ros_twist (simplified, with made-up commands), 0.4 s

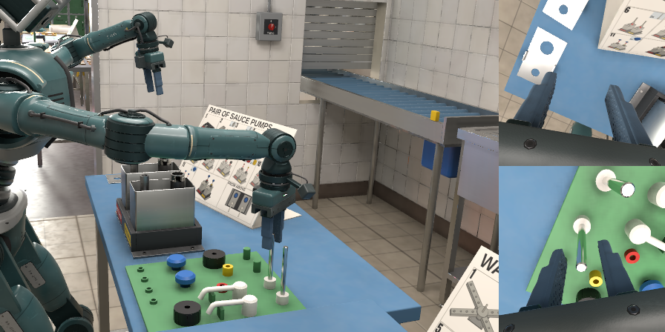R 595 -346 120, 0 0 -100, -65 -76 -1, 34. L 370 410 317, 15 5 -99, 42 -91 1, 53. Base. Camera 318 -1485 623, 18 94 -28, 98 -18 4

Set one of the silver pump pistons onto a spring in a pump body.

right_twist: {linear: {x: 0.000, y: 0.000, z: -0.001}, angular: {x: 0.00, y: 0.00, z: 0.00}}
right_gripper: {position: 0.000}
left_twist: {linear: {x: 0.000, y: 0.000, z: 0.000}, angular: {x: 0.00, y: 0.00, z: 0.00}}
left_gripper: {position: 0.053}
cmd_vel: {linear: {x: 0.000, y: 0.000}, angular: {z: 0.000}}
